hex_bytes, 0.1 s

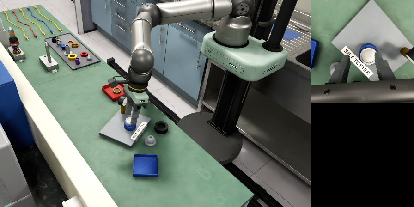R -41 685 727, -14 98 -11, -42 4 90, 44. Camera 768, 4 65 76, 100 -7 0

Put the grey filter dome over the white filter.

7D17C17FA8348AE78D98D
